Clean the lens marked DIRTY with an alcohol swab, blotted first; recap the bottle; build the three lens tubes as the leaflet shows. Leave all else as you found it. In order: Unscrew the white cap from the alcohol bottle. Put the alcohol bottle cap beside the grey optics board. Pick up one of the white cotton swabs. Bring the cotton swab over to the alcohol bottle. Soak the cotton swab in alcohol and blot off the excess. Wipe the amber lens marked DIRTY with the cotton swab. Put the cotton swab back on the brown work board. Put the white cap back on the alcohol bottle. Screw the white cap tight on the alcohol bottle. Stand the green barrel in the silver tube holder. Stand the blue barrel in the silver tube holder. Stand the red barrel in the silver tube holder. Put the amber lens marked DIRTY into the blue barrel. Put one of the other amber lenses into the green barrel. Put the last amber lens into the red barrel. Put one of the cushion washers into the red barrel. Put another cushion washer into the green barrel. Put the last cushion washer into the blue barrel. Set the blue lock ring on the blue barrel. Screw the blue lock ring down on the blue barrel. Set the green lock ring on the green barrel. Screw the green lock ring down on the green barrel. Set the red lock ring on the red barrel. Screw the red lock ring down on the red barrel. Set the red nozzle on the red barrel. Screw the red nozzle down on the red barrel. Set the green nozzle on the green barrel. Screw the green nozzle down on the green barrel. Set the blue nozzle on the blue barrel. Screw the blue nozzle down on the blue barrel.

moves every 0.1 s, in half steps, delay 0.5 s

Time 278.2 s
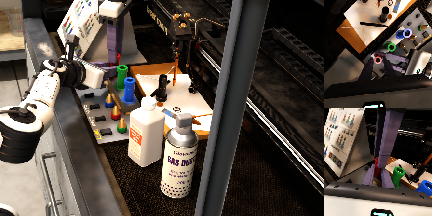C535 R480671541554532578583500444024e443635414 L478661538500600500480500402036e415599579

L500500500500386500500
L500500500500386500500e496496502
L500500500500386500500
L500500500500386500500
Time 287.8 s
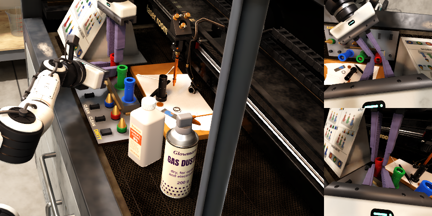C535 R480671541553532578583500444024e443635414 L478661538500600499453501588028e415596579

L500500500502614499500
L500500500502614499500
L500502500502614499500e500500500
L501500502502614499500
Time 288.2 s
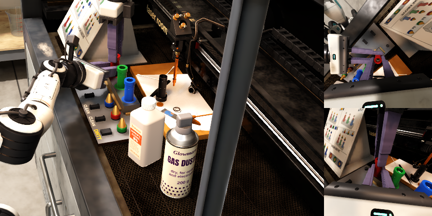C535 R480671541553532578583500444024e443635414 L478662538500600499537500593028e415597579

L501500502502614499500
L500500500500614500500
L500500500500614500500e498498501
L500500500500614500500
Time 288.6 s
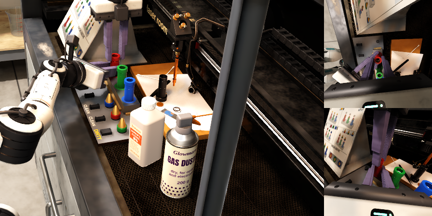C535 R480671541553532578583500444024e443635414 L478662538500600499595500532028e415598579

L500500500500614500500
L500500500502614499500
L500500500502612499500e500500500
L500500500500596500500
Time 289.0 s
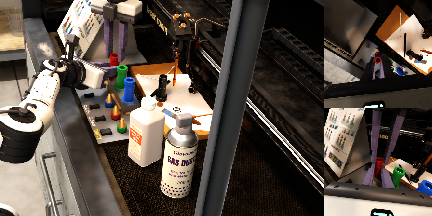C535 R480671541553532578583500444024e443635414 L478662538500600500586500449028e415598579

L501500502500576500510
L500500500500544500508
hold
L500500500502502499500
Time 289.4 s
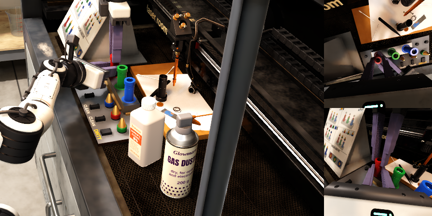C535 R480671541553532578583500444024e443635414 L478662538500600500517500401028e415598579

hold
L500500500500500500500
L500500500500494500500
L500500500500468500500
